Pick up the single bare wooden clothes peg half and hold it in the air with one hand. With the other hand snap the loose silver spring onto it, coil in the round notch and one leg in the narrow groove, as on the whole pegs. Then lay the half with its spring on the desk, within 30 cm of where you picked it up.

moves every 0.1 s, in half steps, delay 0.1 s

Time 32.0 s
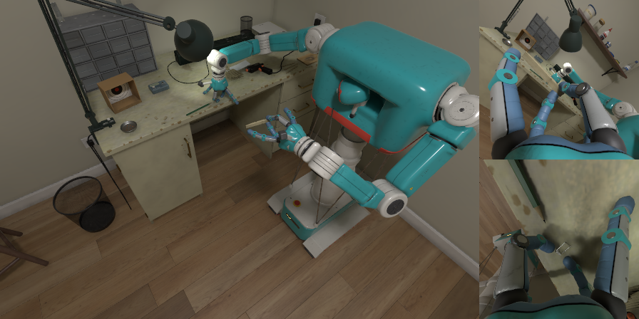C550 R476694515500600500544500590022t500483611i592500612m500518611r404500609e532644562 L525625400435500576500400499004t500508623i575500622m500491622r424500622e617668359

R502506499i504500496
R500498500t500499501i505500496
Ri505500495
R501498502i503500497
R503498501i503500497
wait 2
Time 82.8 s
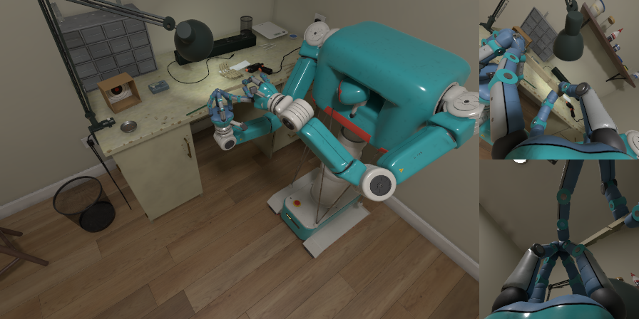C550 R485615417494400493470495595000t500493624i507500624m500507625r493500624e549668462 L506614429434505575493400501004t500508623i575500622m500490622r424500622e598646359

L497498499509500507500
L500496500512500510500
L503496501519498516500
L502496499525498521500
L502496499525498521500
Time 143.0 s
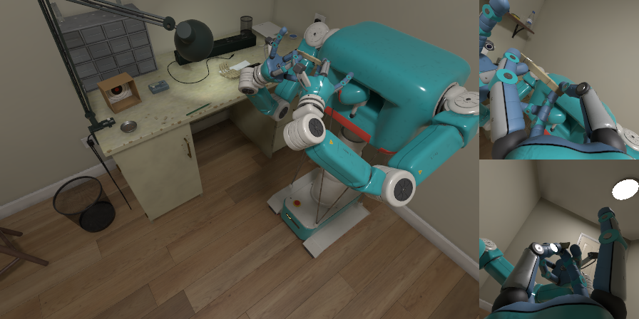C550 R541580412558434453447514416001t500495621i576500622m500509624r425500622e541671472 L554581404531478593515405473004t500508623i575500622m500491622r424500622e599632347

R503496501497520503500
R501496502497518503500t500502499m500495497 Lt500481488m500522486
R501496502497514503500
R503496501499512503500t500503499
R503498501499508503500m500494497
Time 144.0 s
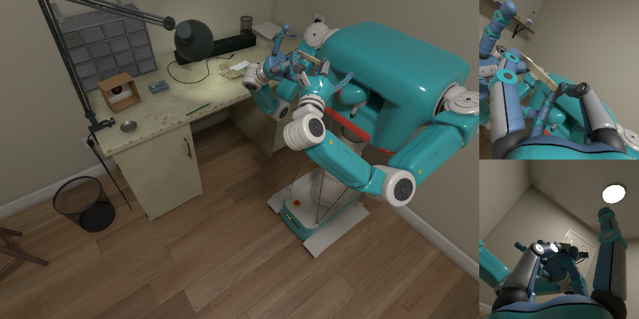C550 R541580412551434445432509427000t500496621i576500622m500509623r425500622e542673475 L554581404531478593515405473004t500508623i575500622m500490623r424500622e599632347

Rm500492495 Lt500482488m500523484
Rm500491495
hold
Rt500504498
Rm500491495
R503496501500504500500
R503496503498510501500
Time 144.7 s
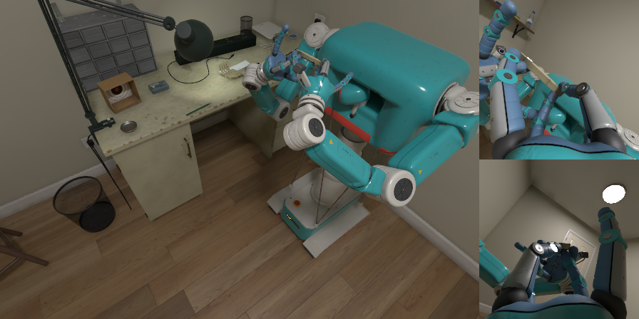C550 R541580412550434444432509427000t500496621i576500622m500509623r425500622e542673475 L554581404531478593515405473004t500508623i575500622m500490622r424500622e599632347

R504498505497518503500m500490495
R503498503498526505500
R501496504496534508500
R504496505496538508500m500489494
R504498505496538506500t500505497
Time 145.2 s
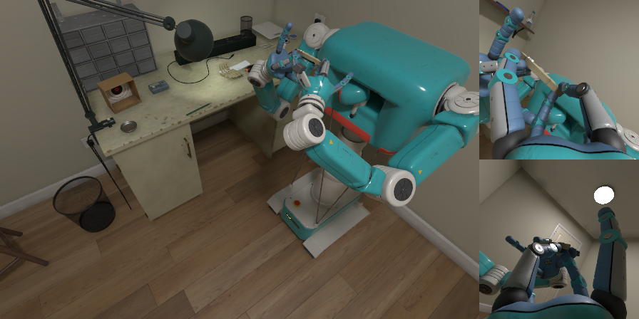C550 R541579412537434434415504448001t500494622i576500622m500509624r425500622e543676479 L554581404531478593515405473004t500508623i575500622m500490622r424500622e599632347

R504498505496534506500m500488493
R505496502498528505500t500507496
R505496502498522505500m500487492
R503496503497514503500t500504498i504500498m500494497r496500498
Rt500499501i511500493m500501500r488500494
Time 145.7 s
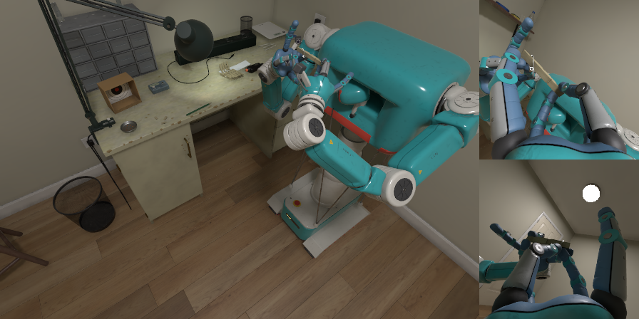C550 R541579413524434429405499469000t500496621i576500622m500505622r425500622e545678482 L554581404531478593515405473004t500508623i575500622m500490622r424500622e599632347

Rt500497501i513500493m500502501r487500492
Rt500497501i513500492m500502501r489500493
Rt500497501i511500492m500501501r494500496
Ri506500495m500501501r495500496
hold
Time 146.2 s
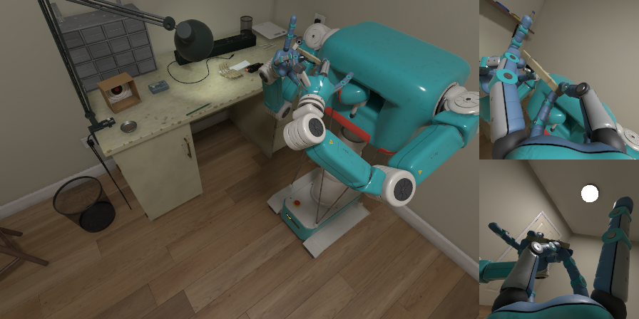C550 R541579413523434429405499470002t500493622i592500612m500508623r413500616e545678482 L554581404531478593515405473004t500508623i575500622m500490622r424500622e599632347

Ri503500497
Rm500501500r497500498
hold
hold
Rr497500497
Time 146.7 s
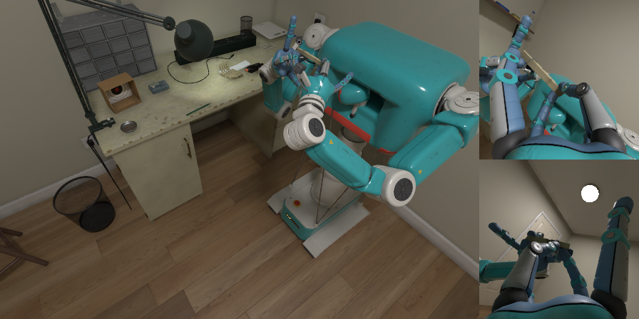C550 R541579413523434429405499470003t500492623i591500613m500508623r409500613e545678482 L554581404531478593515405473004t500508623i575500622m500490622r424500622e599632347

Rr497500497
Rt500494500i506500495m500508500r496500496
Rm500509500r496500497
hold
Ri502500498m500503501r498500499
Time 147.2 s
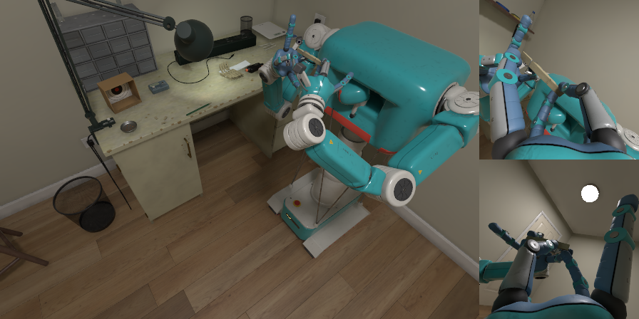C550 R541579413523434429405499470013t500487623i595500610m500514623r405500609e545678482 L554581404531478593515405473004t500508623i575500622m500490622r424500622e599632347

R501498502500498500500m500500501
R500498500499490498500
R499498498500480496500r499500499
R501500497500472496500
R501500497498466494500
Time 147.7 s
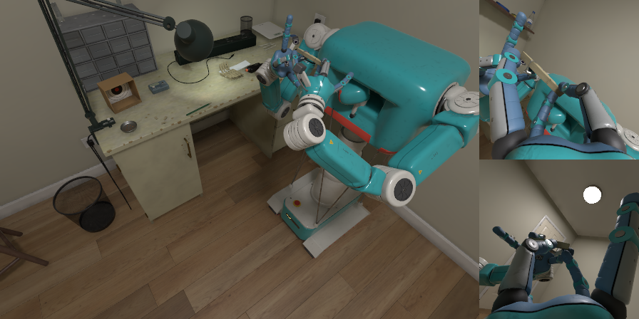C550 R541580412529433432408501460014t500486623i596500609m500514623r405500610e545677482 L554581404531478593515405473004t500508623i576500621m500490622r424500622e599632347

R501498497497460492500
R500500496500454494500
R500500496500454494500
R501500497498456494500
R501498497498456494500
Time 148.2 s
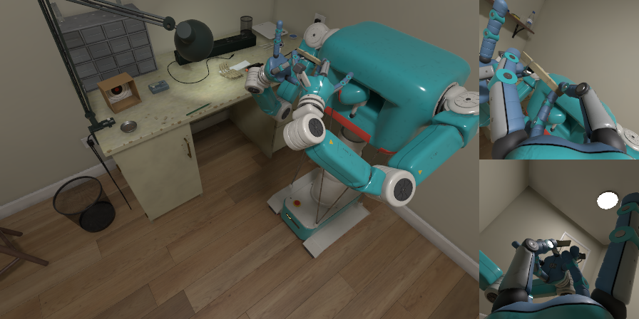C550 R541580412551430451435505424015t500486623i596500609m500514623r405500610e544673474 L554581404531478593515405473004t500508623i575500621m500490622r424500622e599632347

R500498496498456494500
R500498496498458494500
R500498496499460496500
R503498497501462497500
R503496497501462497500
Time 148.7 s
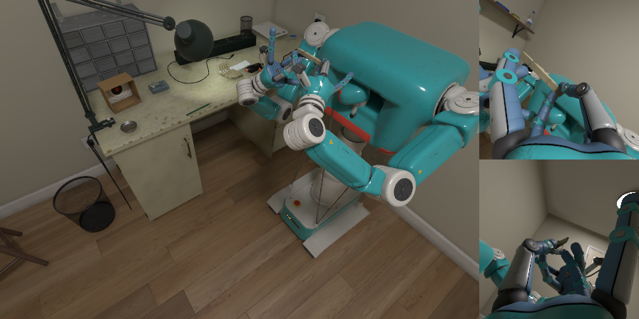C550 R541581411563427475470507405015t500486623i596500609m500514623r405500610e543668466 L554581404531478593515405473004t500508623i575500621m500490622r424500622e599632347

R503496497499462496500
R500496496499462496500
R503498497499462498500
R503498497499464498500
R503496497499468498500
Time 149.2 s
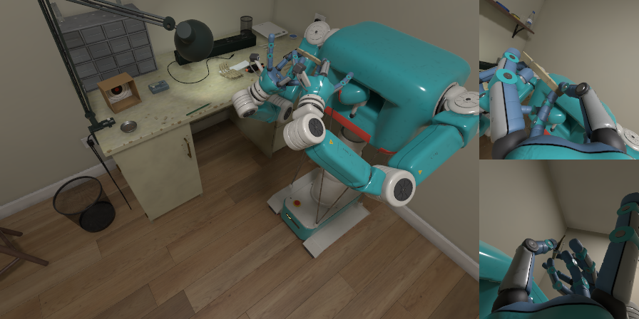C550 R541580410566425499506506400015t500486623i596500609m500514623r405500610e542662459 L554581404531478593515405473004t500508623i575500621m500490622r424500622e599632347

R503496497498472501500
R502496499498478501500
R503496501500486500500
R503498501
hold
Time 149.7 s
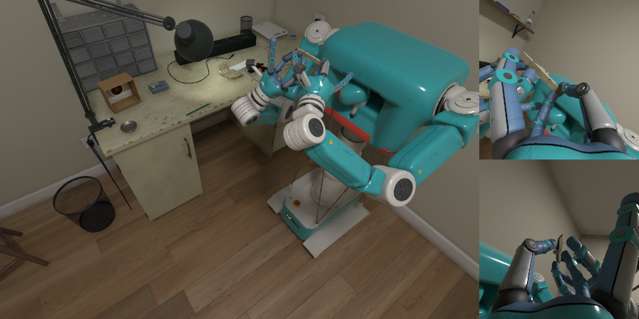C550 R541580410565425511523506403015t500486623i596500609m500514623r405500610e542658456 L554581404531478593515405473004t500508623i575500621m500490622r424500622e599632347

hold
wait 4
R505496502503498501500
R505496502505496502500e509502497
R505496502507494502500
R508496504507496502500e509504497 Lt500483488m500524483
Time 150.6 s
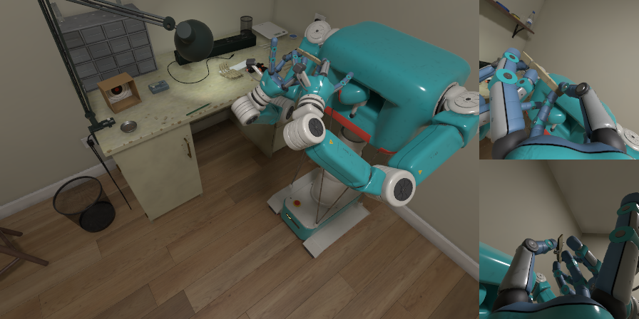C550 R542580410565425510526509404015t500486623i596500609m500514623r405500610e543658455 L554581404531478593515405473004t500508623i575500621m500490622r424500622e599632347

R505498502503498503500
R503498501
R501498502500500500500
hold
hold
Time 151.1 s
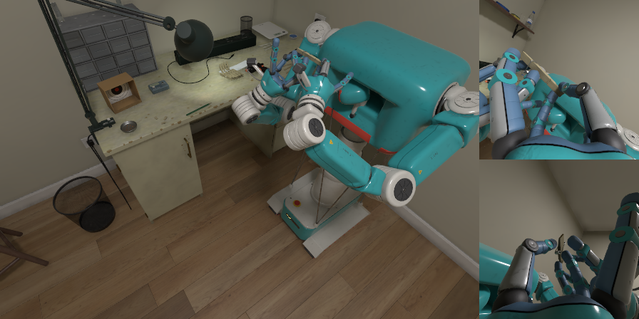C550 R542580410566425510527511404015t500486623i596500609m500514623r405500610e543658455 L554581404531478593515405473004t500508623i575500621m500490622r424500622e599632347

R503496501
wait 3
R501502502
R501504502
R500502500
hold
hold
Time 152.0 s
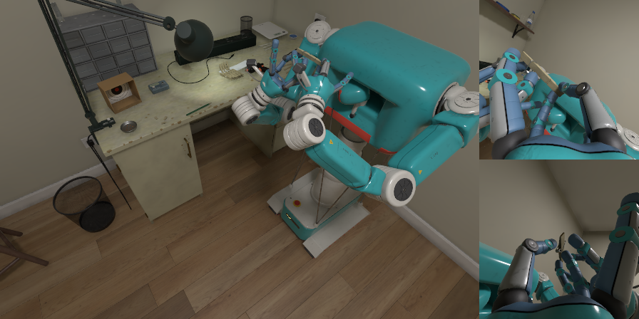C550 R542581410566425510526511404015t500486623i596500609m500514623r405500610e544659455 L554581404531478593515405473004t500508623i575500621m500490622r424500622e599632347

hold
Rt500504501m500495500r499500499
hold
Rt500504500m500494500
Rt500506500m500494500
Rt500506500m500494500
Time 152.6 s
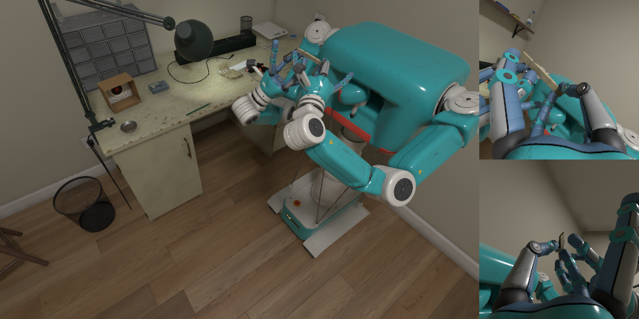C550 R542581410566425510526511404006t500490623i596500609m500510624r405500610e544659455 L554581404531478593515405473004t500508623i575500621m500490622r424500622e599632347

Rm500494500
Rt500503497m500493496
Rt500509493i496500503m500485489r501500500
Rt500515489i495500504m500478483r503500503
R500496504503498501500t500516489i495500504m500478484r506500505
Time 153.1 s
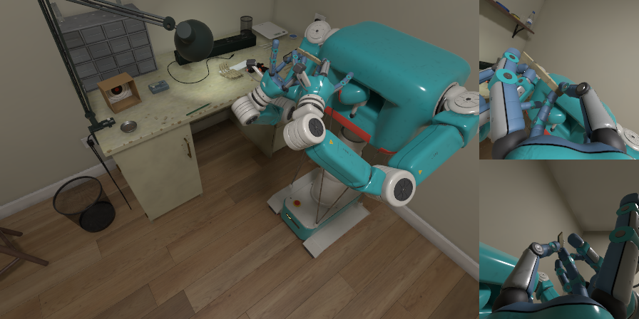C550 R542581410566425510526511404000t500493623i593500611m500505623r408500612e544659455 L554581404531478593515405473004t500508623i575500621m500490622r424500622e599632347

R498496505i495500504m500479486r505500504
R496496506504496499500i495500504m500480486r505500504
R494494507505496496500i495500504r504500503
R495494508506496498500i494500504r503500502
R495494508504500499500 Lt500484490
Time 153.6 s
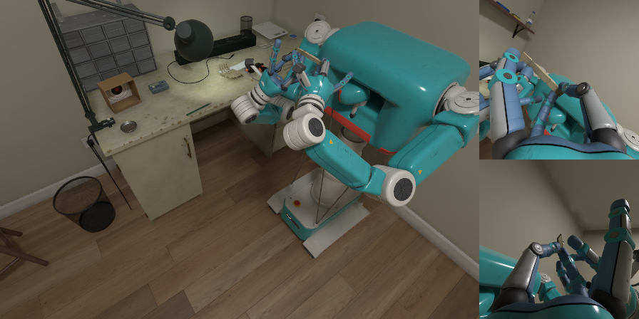C550 R541580411565424508530515406000t500493623i587500616m500506623r414500617e543659456 L554581404531478593515405473004t500508623i575500621m500490622r424500622e599632347

R498494505502508499500i494500504
R500494504501516502500i494500503r501500501
R500494504501520504500
R500494504499520503500
R501496504499518503500t500514491i496500502
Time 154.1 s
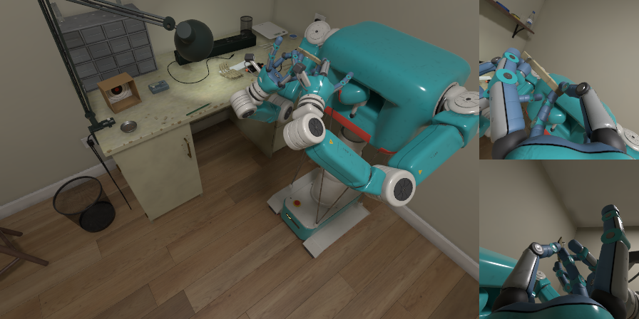C550 R540580412566425499518517403000t500494622i579500620m500506623r415500618e542661459 L554581404531478593515405473004t500508623i575500621m500491622r424500622e599632347

R501496502499514503500
R501496502501510502500
R501496502501508502500
Rt500512492i499500500m500478484
hold
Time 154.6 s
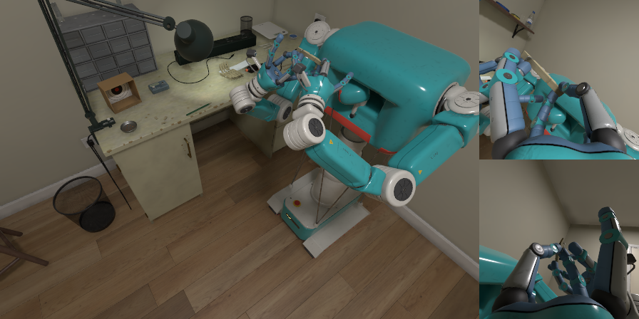C550 R540579412567427492507517402000t500495621i575500622m500506623r416500618e541662461 L554581404531478593515405473004t500508623i575500621m500491622r424500622e599632347

R503498501
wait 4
R501498502500506500500
R501498502499512503500
R501496502498518505500
R503496503498522505500t500511493m500477483
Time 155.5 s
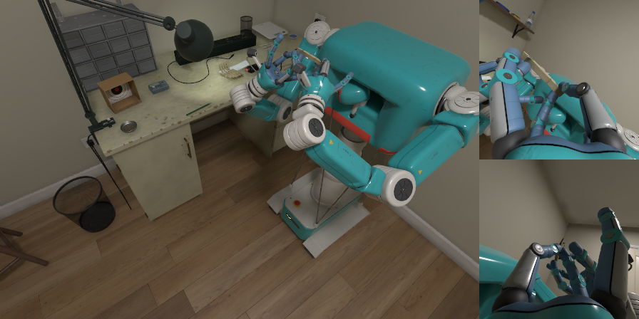C550 R540580412567427489502516401000t500496621i575500622m500506623r416500618e541663461 L554581404531478593515405473004t500508623i575500621m500491622r424500622e599632347

R503496503498526505500t500506497m500483489
R503496503498530505500t500501500i499500501m500489493
R503498503498530507500
R503498503498530507500t500502499m500488493
R503496503496532508500t500504498m500489494
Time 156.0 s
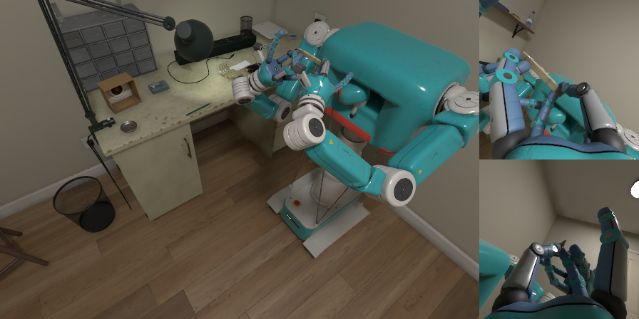C550 R541579412567430474477514404000t500494622i575500622m500505623r416500618e541666465 L554581404531478593515405473004t500508623i575500621m500491622r424500622e599632347

R503496503496532508500
R503496503496530508500
R503496503496530508500
R503496503496530506500
R503498503496530506500
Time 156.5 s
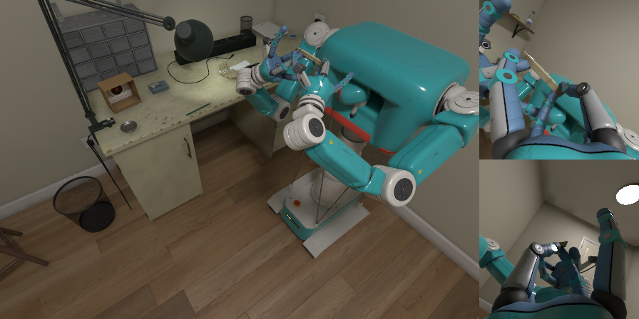C550 R541579412560434455446508416000t500494622i574500623m500505623r416500618e541670471 L554581404531478593515405473004t500508623i575500621m500491622r424500622e599632347

R505498502496532506500
R505496502496532506500t500507497i501500499m500487492
R505496502495532504500t500508496m500485490
R504498500495532504500t500509495m500483488
R504498500496530506500t500510494m500480486 Lt500482488
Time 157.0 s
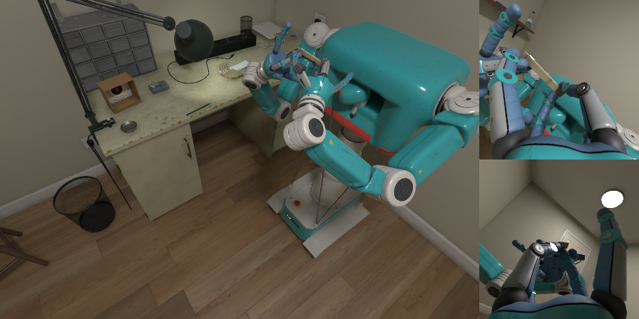C550 R541579412547434442423502436000t500495622i575500622m500506623r416500618e544674475 L554581404531478593515405473004t500508623i575500621m500491622r424500622e599632347

R504498500496530506500t500511493m500478484
R504498500496532506500t500512492m500477482
R504498499496534506500t500513491m500478484
R501498497496534506500
R501498497496534506500
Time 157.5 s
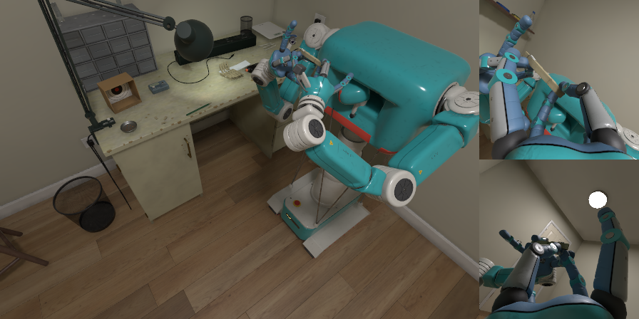C550 R541579412534433434410496458000t500495621i575500622m500505623r416500618e546677478 L554582403530478593515405473000t500506622i575500621m500493621r424500622e599632347

R505496502496530506500t500508495m500486491 Lt500487491m500516489
R505496502497524503500t500505497m500490494 Lt500501502i521500487m500496504r479500486
R503496501499514503500 Lt500500502m500497504
Rt500506497m500489493 Lt500499502m500499504
R501498502 Lt500497500m500502501
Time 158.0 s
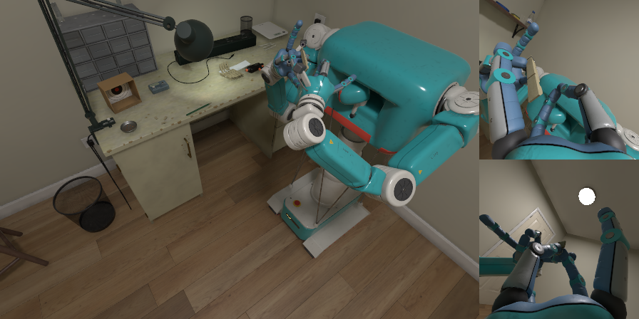C550 R541579412520433429402491481000t500495621i575500622m500505623r416500618e550679478 L554581404531478593515405473000t500505623i589500614m500494622r411500614e599632347

Lt500498499m500503500
Lt500491495i499500500m500512493r501500501
R503496501 Lt500487492i498500502m500517489r504500504
L499498496499496503500t500493495m500510493r503500503
L497498491499492503500t500506499i501500500m500496498r501500500
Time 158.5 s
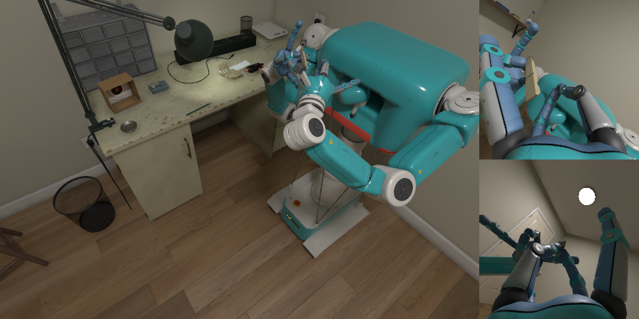C550 R541579412520433429402491481000t500495622i575500622m500505623r416500618e550679478 L554581404530478593515405473000t500504623i595500610m500495623r406500610e599632346

L493496486500488504500t500517500i501500499m500485500r498500498
L488496485498486507500t500517500m500483501
L484494487496482508500i502500498m500486502
L481492488496480508500i503500497
L479492489496478508500
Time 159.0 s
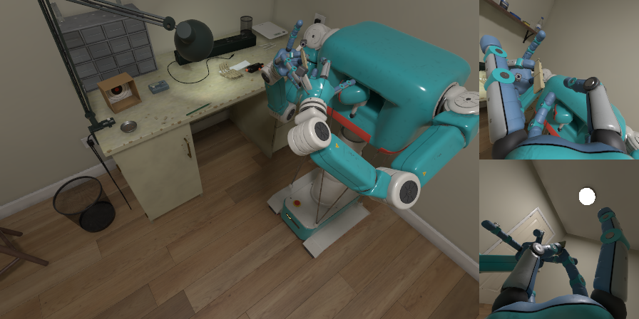C550 R541579412520433429402491481000t500495622i575500622m500505623r416500618e550679478 L550581400518481597524406477027t500521623i594500611m500480623r407500611e601631343

L478492491496478508500t500500501m500499500r497500497
L478490491496480508500
L480490492496482508500
L483492495498486505500t500499500
L489494498498490505500
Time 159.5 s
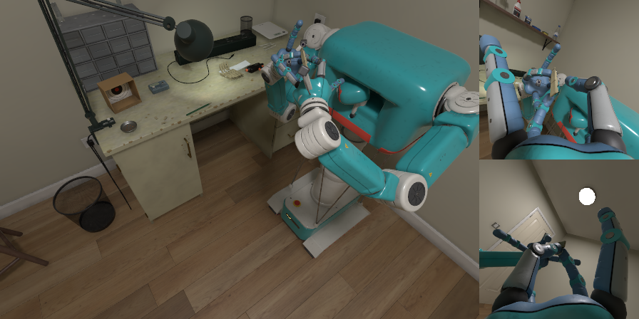C550 R541579412520433429402491481000t500495622i575500622m500505623r416500618e550679478 L543579397502485599534407485029t500521624i594500610m500479623r407500612e602629341

hold
hold
hold
Lt500502501i501500499m500499501r499500499
Lt500513504i496500503m500487504r503500503
Lt500532504i488500508m500469504r511500507
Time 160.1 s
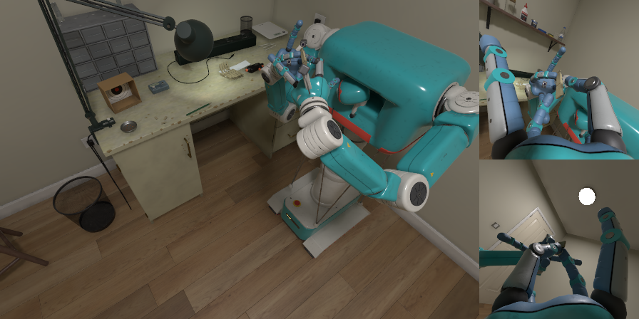C550 R541579412520433429402491481000t500495622i575500622m500505623r416500618e550679478 L542579397499486599536408487030t500522624i594500611m500478623r408500612e602628341

Lt500544501i482500511m500456501r517500510
Rt500507496m500490494 Lt500540496i484500508m500459496r516500508
Li491500504m500473495r511500505
Li497500500
Li501500498
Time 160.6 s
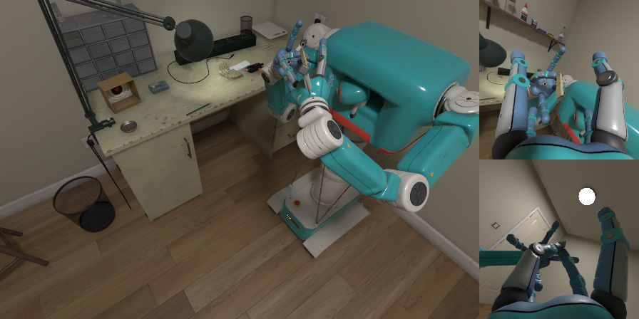C550 R541579412520433429402491481000t500495622i575500622m500505623r416500618e550679478 L542579397499486599536408487126t500571624i570500625m500431624r426500622e602628341

Li503500497
Lt500494500i499500497m500505500r506500500
L501496502t500494500m500505500
L500496504r505500500
Lt500497500i498500499m500504500r505500500
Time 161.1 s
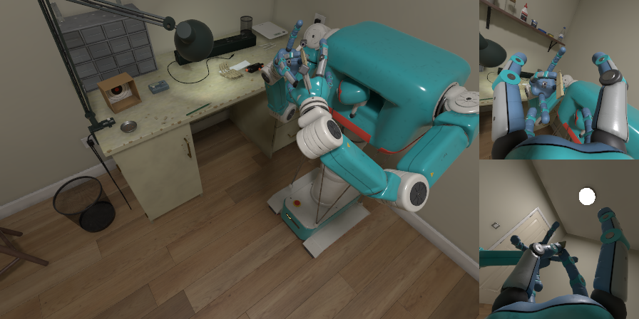C550 R541579412520433429402491481000t500496622i575500622m500505623r416500618e550679478 L542579397499486599536408487121t500567623i567500624m500433624r432500623e602628341

L501498502t500497500i496500500m500504500r505500500
Lm500504500r505500500
Lt500497500i496500500m500504500r505500500
Lt500497500i496500500m500504500r505500500
Li496500500m500504500r505500500
Lt500497500i496500500m500504500r505500500
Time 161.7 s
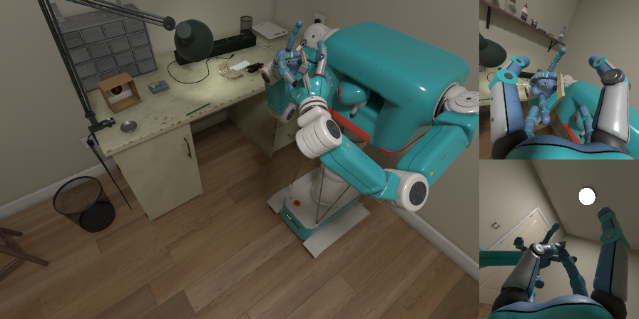C550 R541579412520433429402491481000t500496622i575500622m500505623r416500618e550679478 L542579398499486599536408487108t500562624i561500624m500440624r442500623e602628341

Lt500497500i496500500m500504500r505500500
Lt500497500i496500500m500504500r505500500
Lt500497500i496500500m500504500r505500500
Lt500497500i496500500m500504500r505500500
Lt500496500i496500500m500504500r505500500
Lt500496500i496500500m500504500r505500500
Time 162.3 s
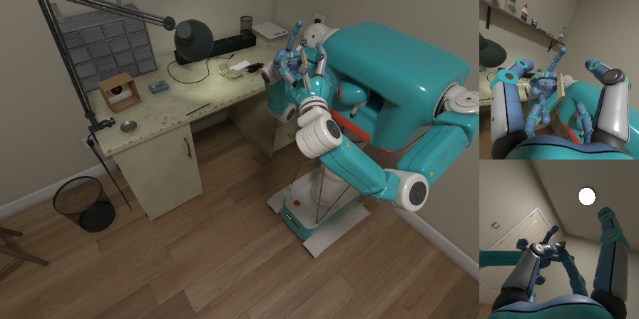C550 R541579412520433429402491481000t500496622i575500622m500505623r416500618e550679478 L542579398499486599536408487097t500557624i555500623m500446623r449500623e602628341

Lt500496500i496500500m500504500r505500500
Lt500496500i496500500m500504500r505500500
Lt500496500i496500500m500504500r505500500
Lt500496500i496500500m500504500r505500500
Lt500497500i495500500m500505500r505500500
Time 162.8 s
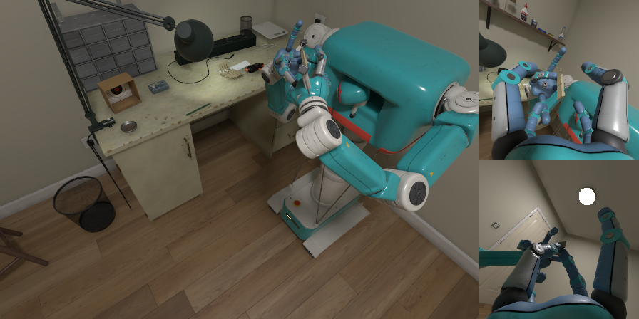C550 R541579412520433429402491481000t500496622i575500622m500505623r416500618e550679478 L542579398499486599536408487086t500551624i550500623m500451623r456500623e602628341

Lt500497500i495500500r505500500
Lt500497500i495500500m500505500r505500500
Lt500496500i495500500m500505500r505500500
Lt500496500i495500500m500505500r505500500
Lt500496500i495500500m500505500r505500500
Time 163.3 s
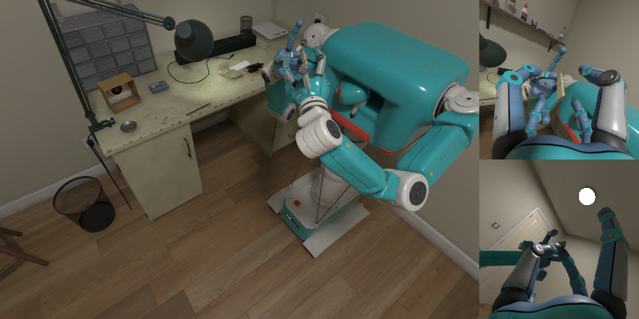C550 R541579412520433429402491481000t500496622i575500622m500505623r416500618e550679478 L542579398499486599536408487075t500546624i543500623m500457623r462500623e602628341

Lt500495500i495500500m500505500r505500500
Lt500495500i495500500m500505500r505500500
Lt500495500i495500500m500505500r505500500
Lt500494500i495500500m500505500r505500500
Lt500494500i494500500m500506500r505500500
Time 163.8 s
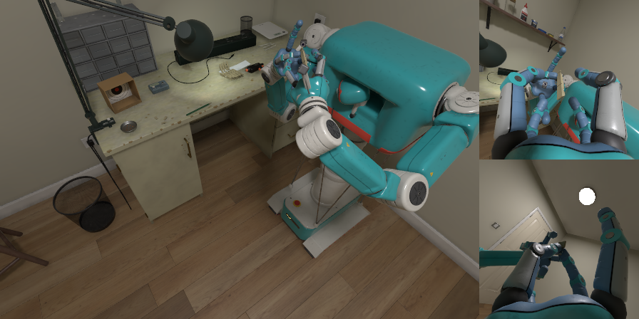C550 R541579412520433429402491481000t500496622i575500622m500505623r416500618e550679478 L542579398499486599536408487061t500539624i537500623m500464623r469500623e602628341

Lt500494500i494500500m500506500r505500500
Lt500494500i494500500m500506500r505500500
Lt500494500i494500500m500506500r505500500
Lt500494500i494500500m500506500r505500500
Lt500494500i494500500m500506500r505500500
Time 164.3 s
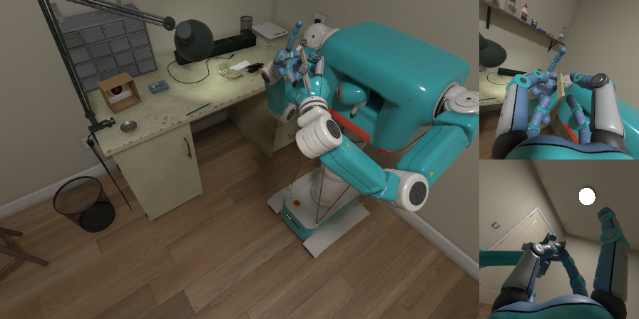C550 R541579412520433429402491481000t500496622i575500622m500505623r416500618e550679478 L542579398499486599536408487043t500529624i528500623m500473624r477500623e602628341

Lt500494500i494500500m500506500r505500500
Lt500494500i494500500m500506500r505500500
Lt500494500i494500500m500506500r505500500
Lt500494500i494500500m500506500r505500500
Lt500494500i494500500m500506500r505500500
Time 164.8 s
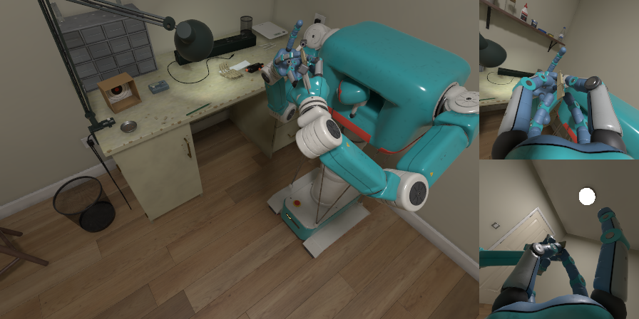C550 R541579412520433429402491481000t500496622i575500622m500505623r416500618e550679478 L542579398499486599536408487027t500521624i520500624m500480624r483500623e602628341

Lt500494500i494500500m500506500r505500500
Lt500494500i494500500m500506500r506500500
Lt500494499i494500499m500506499r506500499
Lt500494499i494500499m500507499r506500499
Lt500494500i494500500m500506500r506500500
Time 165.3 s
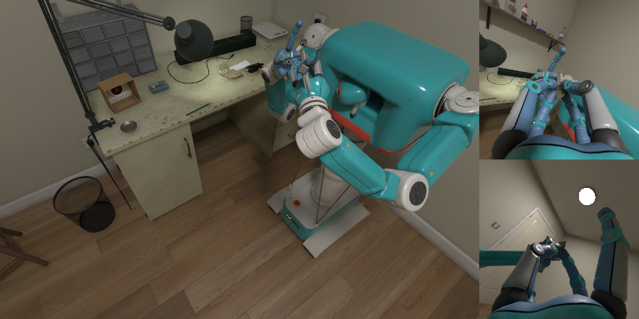C550 R541579412520433429402491481000t500496622i575500622m500505623r416500618e550679478 L542579398499486599536408487009t500511623i512500623m500489623r491500623e602628341

Lt500497500i495500500m500505500
Lt500501500i495500500m500500499r499500500
Li494500499r499500499
Lt500490495i489500494m500514493r513500493
Lt500482490i480500485m500524485r523500485
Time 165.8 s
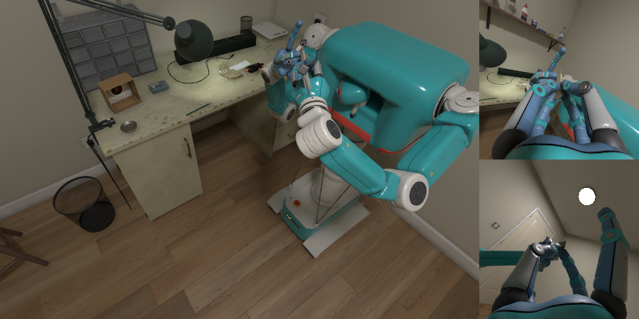C550 R541579412520433429402491481000t500496622i575500622m500505623r416500618e550679478 L542579397499486599536408487009t500512624i507500624m500489624r491500624e602628341

Li480500485r524500485
Lm500523485r520500487
Rt500508495 Lr519500488
hold
Rm500489493 Lr518500488
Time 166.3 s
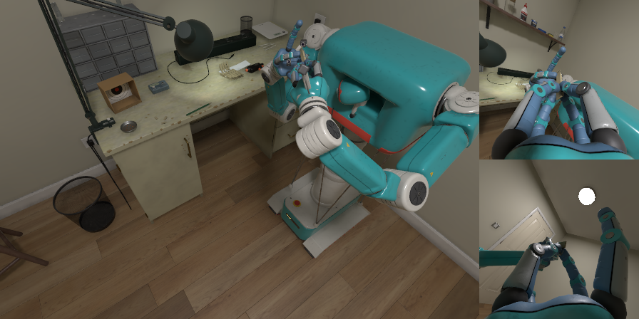C550 R541579412520433429402491481000t500496621i575500622m500506623r416500618e550679478 L542579397499486599536408487004t500509623i506500623m500492623r495500622e602628341

Rm500488493
Rt500508495m500487493
hold
R499494498500500504500 L500494500501498504500
R495490498500500511500t500510494m500485491 L497492499501496508500t500482488i479500484m501525482r521500486
R492486496502500516500t500511493m500483489 L493488498503496514500t500480487i477500482m501528480r523500484
R490482495501500521500t500512492m500482488 L492486496504496518500t500481488i479500484m501526482r521500486
R487480494501500525500t500511492 L490484495504494522500t501484490i482500487m502523485r518500489
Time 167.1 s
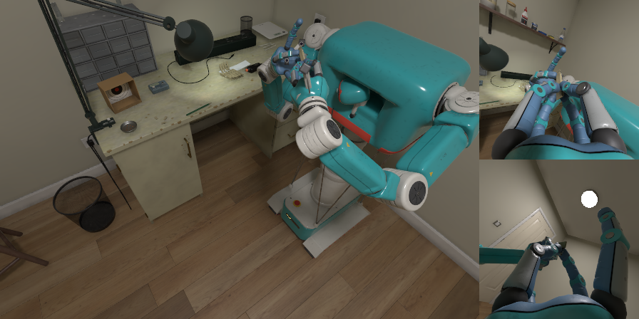C550 R540577411526435428403482481000t500497621i575500622m500506623r416500618e542675479 L541578397498484599544411486004t500509623i506500623m500492623r495500622e601628342

R486478492501500527500t500513491m500480486 L489482493503494525500t501482489i479500485m502525482r520500486
R486478492501498527500t500512491 L489482493503494525500t501484490i482500487m502523484r518500488
R485478493501498525500 L490482495505492524500m502523484
R485478493499498526500 L490482495505492524500t501483490i482500488m502523484r518500489
R486476492500498528500 L490482495505492524500t501483490m502523484
